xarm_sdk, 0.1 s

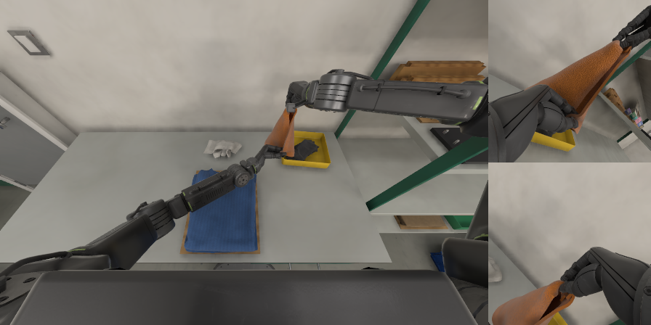R 589 -151 534, 34 6 -94, 93 16 34, 1, tips 12 30 106, 18 42 106, 4 44 107, -10 39 103, -23 40 91. L 527 -155 366, 0 -100 0, -100 0 0, 0, tips 11 -33 105, 19 -44 106, 3 -40 106, -10 -38 102, -24 -40 91. Base. Head 0 54. Camera 127 -1 861, 58 0 -82, 0 -100 0
right.set_servo_cartesian([588.5, -151.0, 533.7, 160.0, 0.0, 99.8])
right.set_gripper_position(8)
right.move_thumb(11.8, 29.9, 105.7)
right.move_index(18.3, 42.5, 105.7)
right.move_middle(4.1, 44.1, 107.0)
right.move_ring(-10.1, 38.7, 102.6)
right.move_little(-23.1, 40.0, 91.3)
left.set_servo_cartesian([526.8, -154.6, 366.2, -168.3, -89.8, -101.5])
left.set_gripper_position(0)
left.move_thumb(11.4, -33.4, 105.3)
left.move_index(19.2, -44.2, 106.2)
left.move_middle(3.1, -40.0, 106.2)
left.move_ring(-10.3, -37.9, 102.4)
left.move_little(-23.7, -39.9, 91.3)
base.move(0.0, 0.0, 0.0)
head.move(-0.1, 54.5)

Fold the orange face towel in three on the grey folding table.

right.set_servo_cartesian([587.9, -151.2, 533.8, 160.3, -0.1, 98.8])
right.set_gripper_position(0)
right.move_thumb(17.8, 68.9, 84.1)
right.move_index(15.3, 21.6, 94.9)
right.move_middle(4.2, 30.2, 99.4)
right.move_ring(-10.1, 39.0, 102.5)
right.move_little(-23.2, 39.9, 91.3)
left.set_servo_cartesian([524.2, -147.0, 366.7, -180.2, -88.2, -89.7])
left.move_thumb(17.4, -70.6, 84.1)
left.move_index(15.7, -23.9, 95.7)
left.move_middle(4.9, -28.6, 98.8)
left.move_ring(-10.0, -38.1, 102.3)
left.move_little(-23.5, -39.8, 91.2)
base.move(-0.2, -0.2, 0.0)
